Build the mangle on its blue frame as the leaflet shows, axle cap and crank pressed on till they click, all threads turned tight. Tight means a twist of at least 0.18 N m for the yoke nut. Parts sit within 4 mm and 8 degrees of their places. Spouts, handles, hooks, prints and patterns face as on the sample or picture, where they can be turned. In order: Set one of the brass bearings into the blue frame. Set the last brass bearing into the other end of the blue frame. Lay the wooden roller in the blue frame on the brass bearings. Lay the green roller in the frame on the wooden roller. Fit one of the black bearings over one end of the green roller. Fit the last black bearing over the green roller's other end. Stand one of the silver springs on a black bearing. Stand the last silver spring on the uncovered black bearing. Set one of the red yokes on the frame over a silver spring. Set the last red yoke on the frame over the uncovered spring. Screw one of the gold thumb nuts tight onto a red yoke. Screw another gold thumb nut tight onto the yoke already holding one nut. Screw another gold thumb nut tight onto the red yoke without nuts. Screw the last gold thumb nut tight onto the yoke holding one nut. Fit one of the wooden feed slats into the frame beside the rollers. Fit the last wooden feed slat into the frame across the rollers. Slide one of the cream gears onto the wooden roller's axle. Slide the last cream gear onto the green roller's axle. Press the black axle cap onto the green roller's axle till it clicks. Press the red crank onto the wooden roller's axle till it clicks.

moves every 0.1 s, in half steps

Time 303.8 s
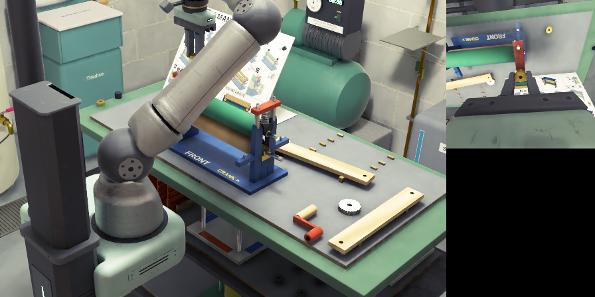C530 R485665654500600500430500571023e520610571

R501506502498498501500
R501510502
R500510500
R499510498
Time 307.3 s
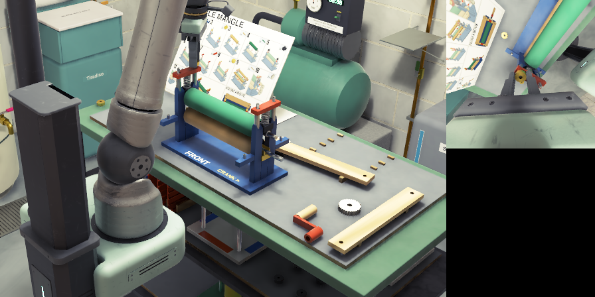C530 R485669655499600500476500403023e478585568

R503500500497606500500
R503500500497606500500
R503500500497608500500
R502500499497608500500
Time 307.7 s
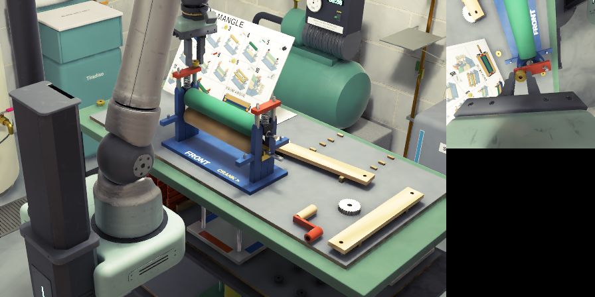C530 R485670655500600500412500452023e475584569

R502500499497600500500
R502500499498562501500
R502500499498520501500
hold
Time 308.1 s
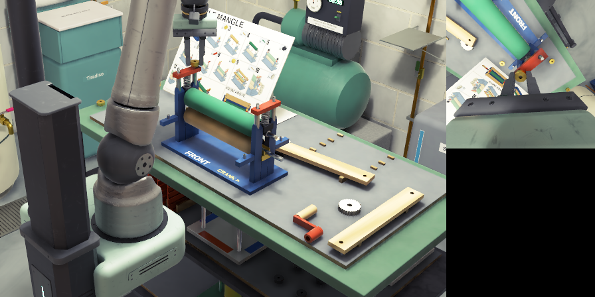C530 R485670655500600500401500488023e473584569

hold
R502500499498498501510
hold
hold
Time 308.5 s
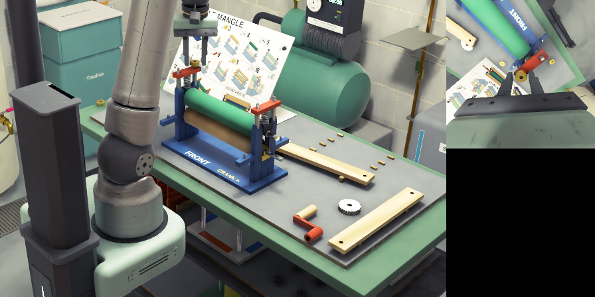C530 R485669655500600500401500488033e473584569

hold
R498500501500476500500
R498500501500430500500e516504500
R500502500500400500500
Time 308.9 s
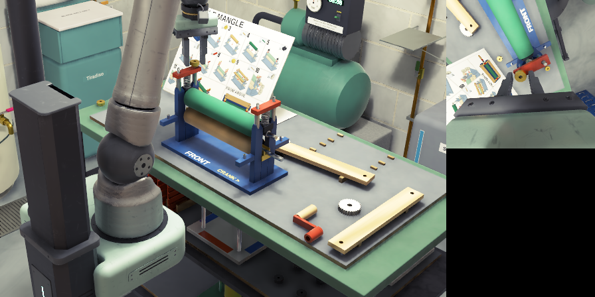C530 R485670655500600500411500454033e474584569

R502500499501392502500
R497500500500392503500
R500500500500392500500
R501502502500392500500e522504498
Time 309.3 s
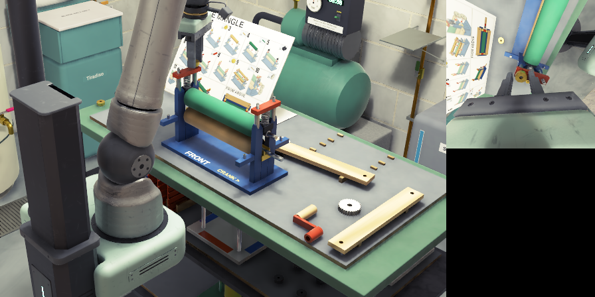C530 R485670655500600500474499403033e477585569

R499500498500390500500
R500500500501390502500
R500500500501392502500e526508497
R500500500500390500500
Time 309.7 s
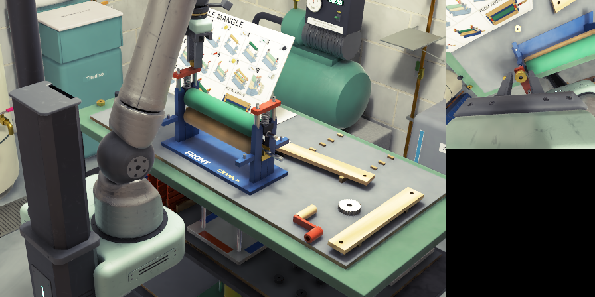C530 R485670655499600500555500416033e483586568

R500500500500390500500
R500500500500392500500e533512499
R500500500500392500500
R500500500500392503500
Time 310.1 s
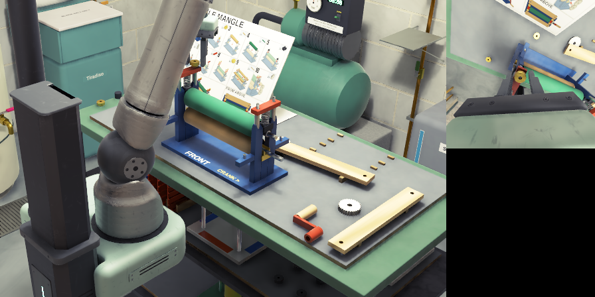C530 R485670655500600499599500485033e489588567

R499500498501392502500e543518499
R501502502500392500500
R500500500500390500500
R498500501501390502500e548528502
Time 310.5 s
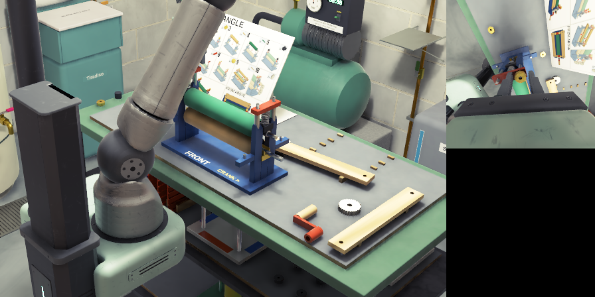C530 R485669655499600499577501563033e499593568

R502500499500392500500
R502502499500392500500
R497500500501392502500e552538507
R500500500501392502500
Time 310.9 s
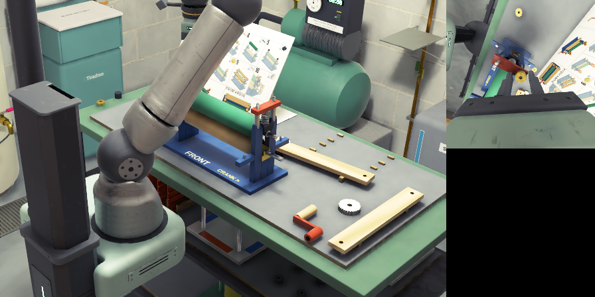C530 R485669655499600499505501600033e510600569

R503502500500392500500
R500500500500392500500e545546515
R498500501501390502500
R500502500501390502500
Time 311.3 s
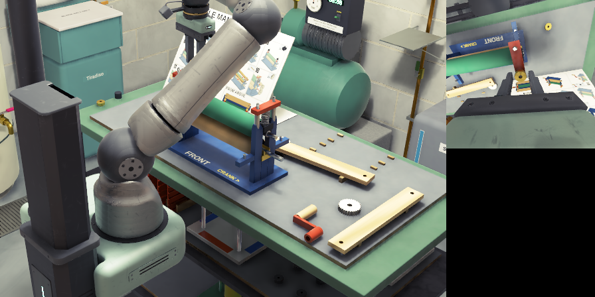C530 R485670655499600500429500570033e520610571

R499500498500392500500e534548517
R500500500500392500500
R501502502501392502500
R498500501501416502500
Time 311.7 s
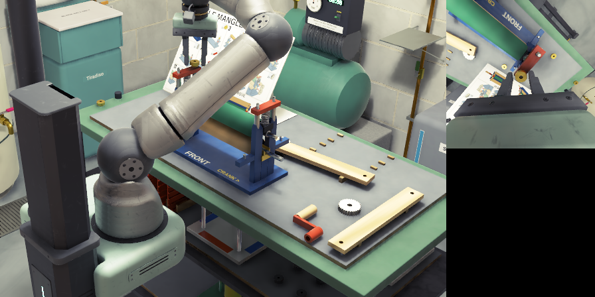C530 R485670655499600500400499497033e527620575

R498500501500460500500e510520510
hold
hold
hold
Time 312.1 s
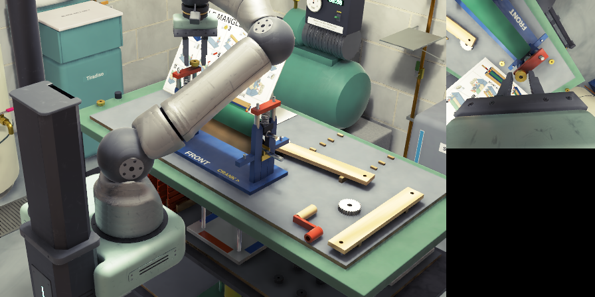C530 R485670655499600499401499487033e528623576

R499500498500500500467
hold
hold
hold
R502500499500526500500
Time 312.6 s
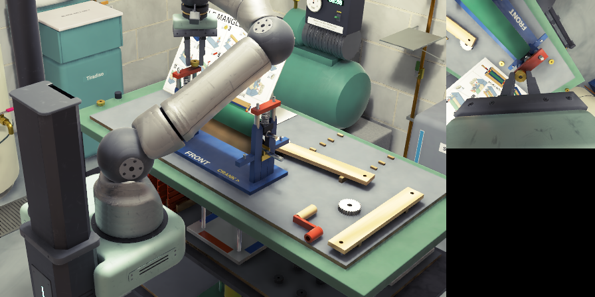C530 R485670655499600500401499487023e528623576

R502500499500570500500
R502500499499600498500e475458484
R500500500499608498500
R500500500499610498500
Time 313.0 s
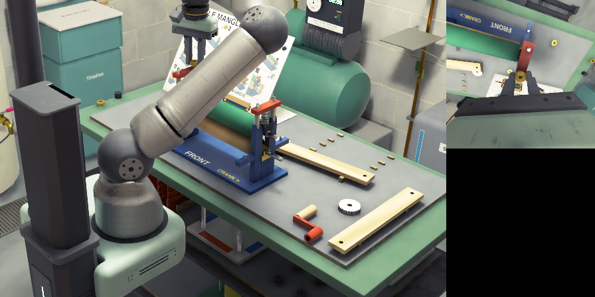C530 R485670655499600500414500551023e523615573

R500500500499610498500e465454485
R500500500497608500500
R500500500497608500500
R500500500497610500500
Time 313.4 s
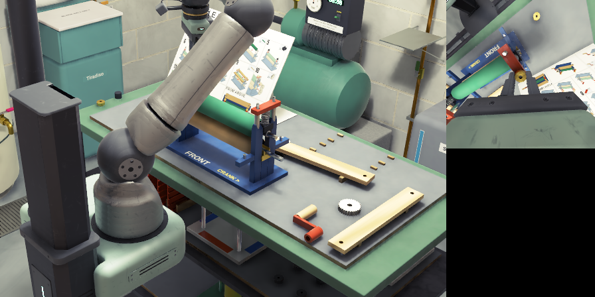C530 R485670655499600500480500598023e515604569

R500500500497610500500e452460495
R498500501497608500500
R498500501497608500500
R498500501497608500500e453472502
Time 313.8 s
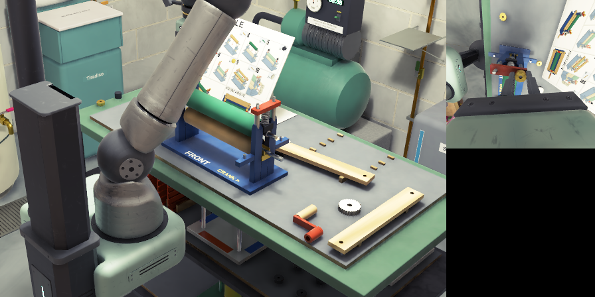C530 R485670654500600500560500580023e503595567

R498500501497608500500
R500500503497608500500
R500500503498608501500
R500500503498608501500e465486505
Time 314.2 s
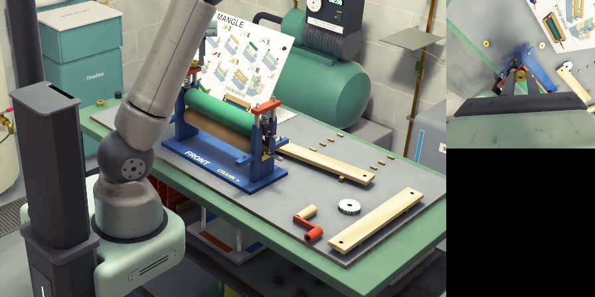C530 R485670654500600500600500509023e492589567

R500500503498610501500
R501500502498610501500
R501500502498608501500
R501500502498608501500
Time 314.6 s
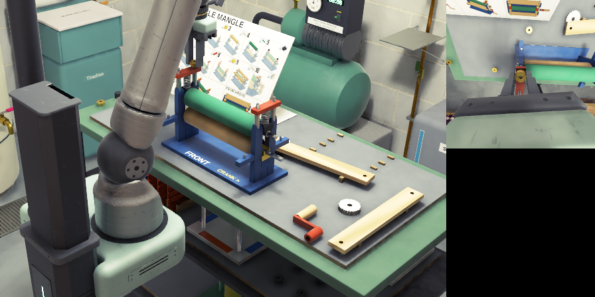C530 R485670654500600500573500432023e484586568

R501500502497610500500e482496507
R501500502497608500500
R501500502497608500500
R503500500497608500500
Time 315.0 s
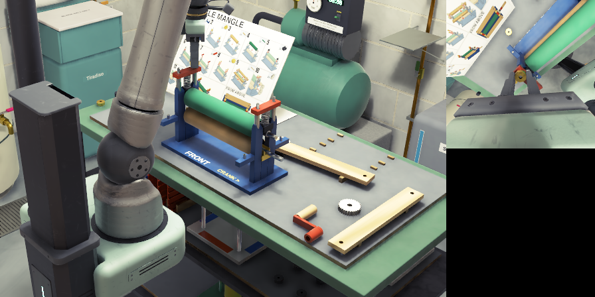C530 R484670655499600500498500400023e479585568

R503500500497608500500
R503500500497610500500
R503500500497610500500e492500506
R503500500497608500500
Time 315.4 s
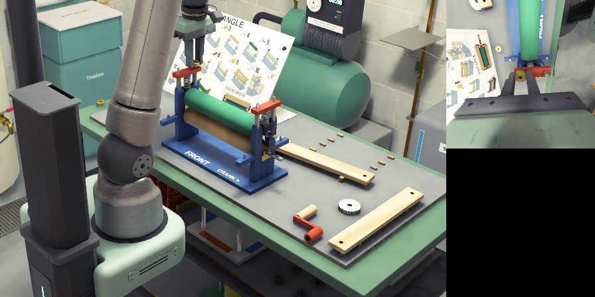C530 R485670655500600500424500435023e475584569

R502500499497608500500
R502500499497584500500
R502500499498540501500
hold
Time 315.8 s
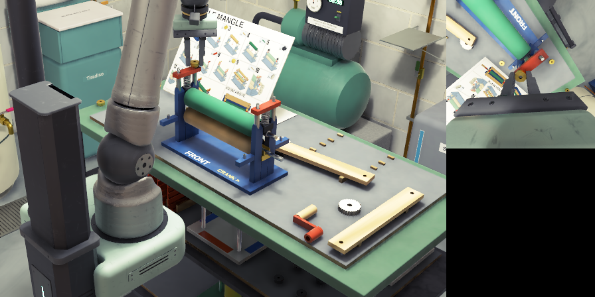C530 R485670655500600500401500488023e473584569

hold
R502500499498498501510
hold
hold
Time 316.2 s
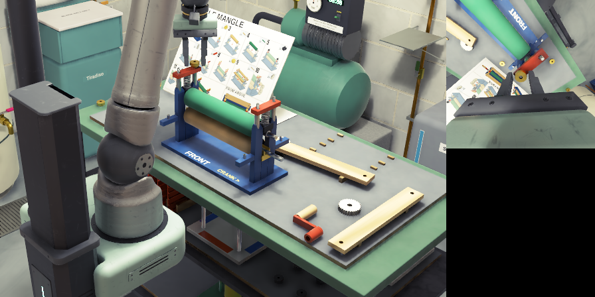C530 R485670655500600500401500488033e473584569

hold
R498500501498492501500
R500500500500454500500
R500502500500412500500
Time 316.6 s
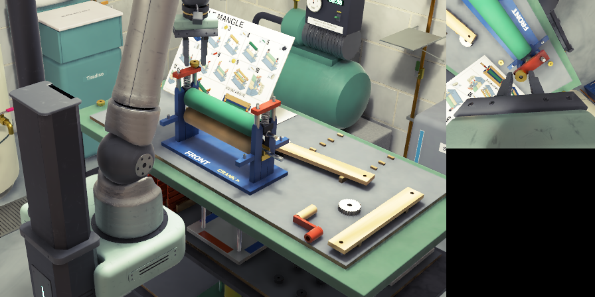C530 R485670655499600499404499473033e474584569

R499500498500394500500e519502498
R500500500501392502500
R500500500501392502500
R498500501500390500500
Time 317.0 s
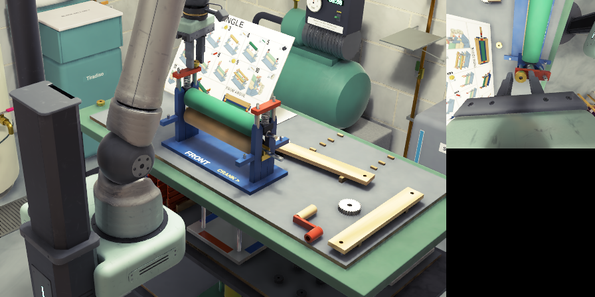C530 R485670655499600500445499416033e477585569

R500500500500390500500
R502500499501392502500e525506496
R500500500501392502500
R500502500500390500500
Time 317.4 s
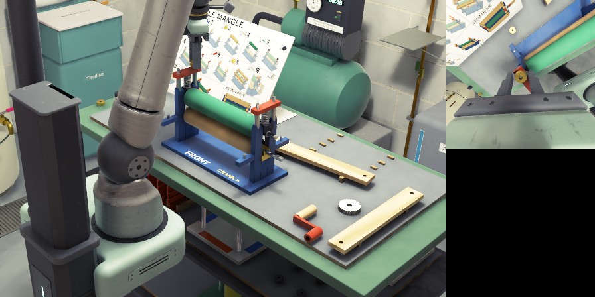C530 R485670655499600500536500407033e482586568

R500500500500390500500
R500500500500392500500e533512499
R500500500500392500500
R500500500500392500500
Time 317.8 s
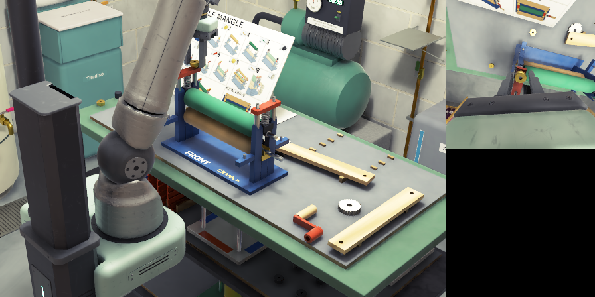C530 R485670655500600500593500464033e488588568

R500500500500392500500e540516499
R500500500500392503500
R500500500500390503500
R500500500500390500500
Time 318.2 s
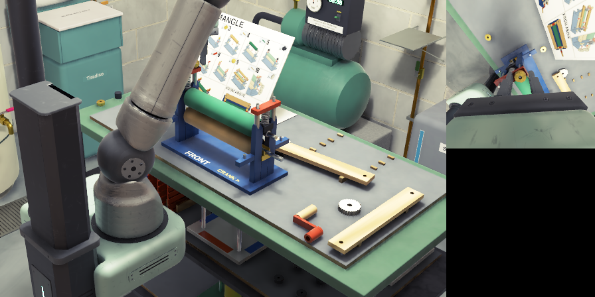C530 R485670655499600499589501546033e497592568

R500502500500392500500e551530503
R500502500501392502500
R500500500501392502500
R500500500500392500500e549538507
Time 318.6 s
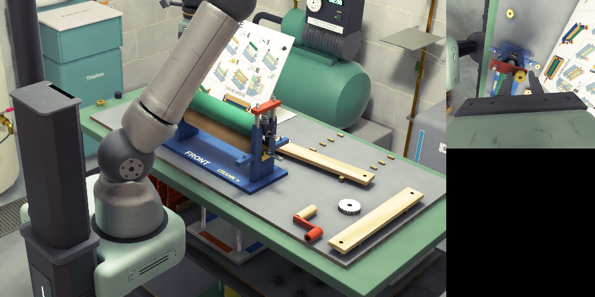C530 R485670655499600499526501597033e508599568

R500500500500392500500
R500502500501390502500
R500500500501390502500e546548512
R500500500500392500500
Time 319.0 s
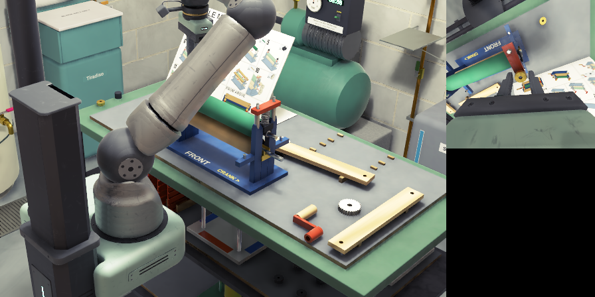C530 R485670655499600499445500584033e519609571

R500500500500392500500
R499500498501392502500e535550518
R500502500501392502500
R500502500500398500500
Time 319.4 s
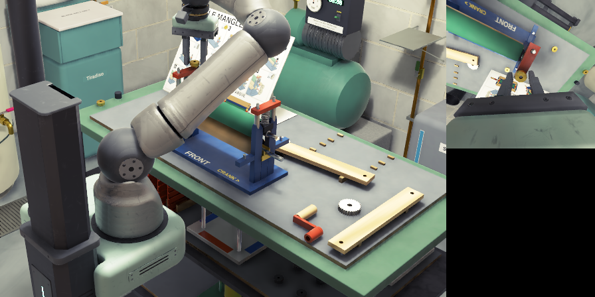C530 R485670655499600500401499515033e526619575

R500500500500438500500
R500500500500480500500
R500500500
R498500501500500500500
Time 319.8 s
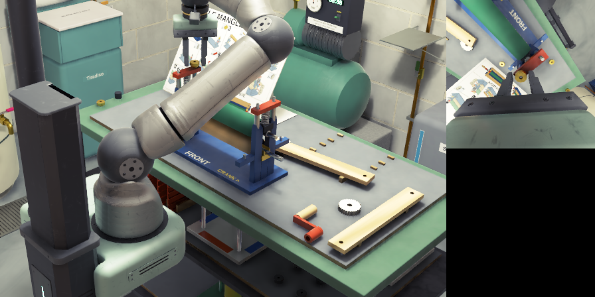C530 R485670655500600499401500488033e528622576

hold
R500500500500500500467
hold
hold
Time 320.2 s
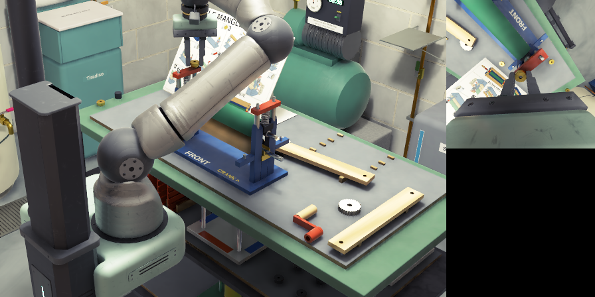C530 R485670655499600499401499487023e528622576

hold
R502500499500508500500
R502500499500544500500e493488495
R500500500500582500500
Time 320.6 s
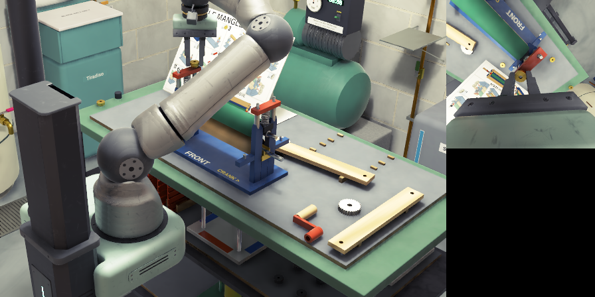C530 R485670655499600499400499502023e527621575

R500500500499598498500
R500500500499598498500
R500500500499572498500e480470491
R500500500499546498500
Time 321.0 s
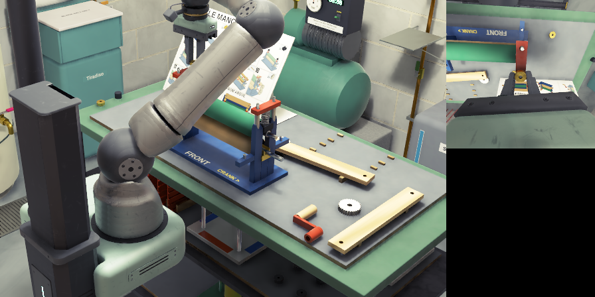C530 R485670655499600500423499564023e522612572

R500500500499536498500
R500500500497534500500
R500500500497534500500
R500500500497538500500
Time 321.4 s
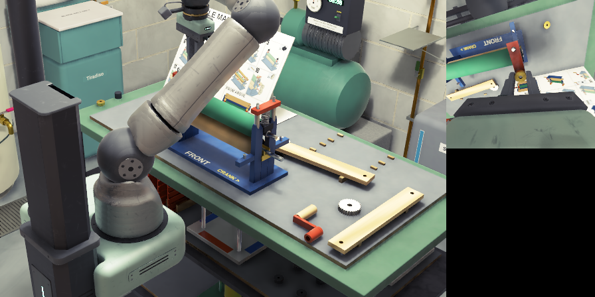C530 R485670655499600500443499582023e519609571

R500500500497562500500
R500500500497582500500e468470495
R500500500497570500500
R500500500497548500500
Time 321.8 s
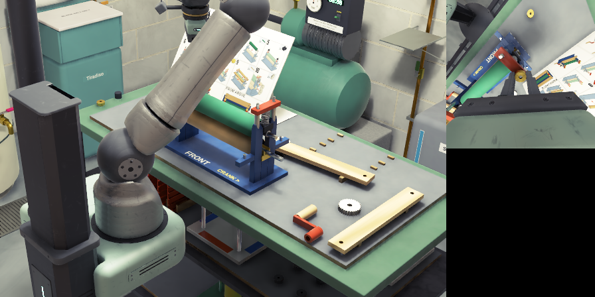C530 R485670655499600500491499600023e513603569

R500500500497536500500
R500500500497532500500
R500500500497532500500
R498500501497538500500
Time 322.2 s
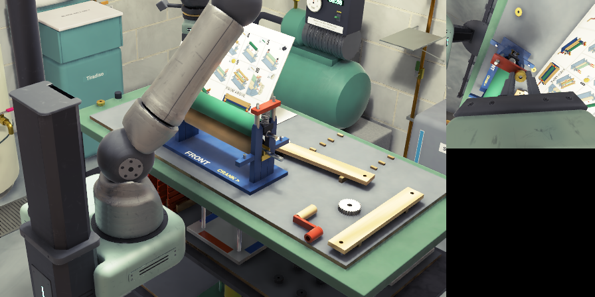C530 R485670655500600501518500598023e509599568

R498500501497562500500e477484503
R498502501497588500500
R498502501497600500500
R498502501496598501500
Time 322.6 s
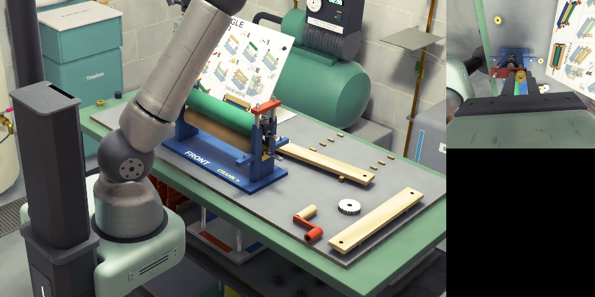C530 R485670654500600501571500571023e501594567

R500500503496572501500
R500500503498546501500
R500500503498536501500e493498501
R500500503498534501500
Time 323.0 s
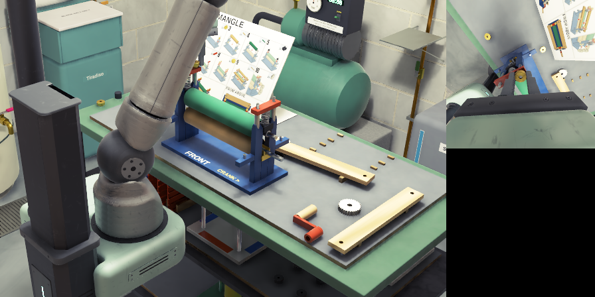C530 R485670654500600500594500534023e496591567

R500500503498534501500
R500500503498538501500
R500502503500562500500
R501502502500582500500
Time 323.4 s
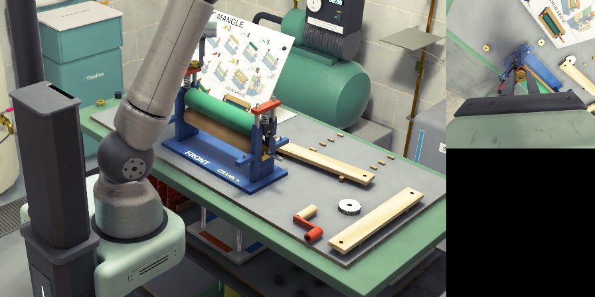C530 R485670654500600500600500499023e491589567

R501500502498562501500
R501500502500532500500
R501500502500520500500e503500503
R501500502500518500500
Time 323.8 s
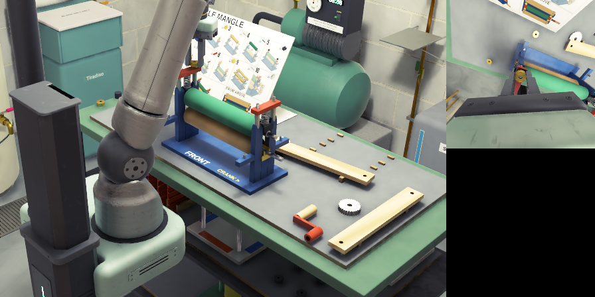C530 R485670654500600500594500466023e488588567

R501500502500516500500
R501500502500518500500
R501500502500530500500
R501500502500542500500
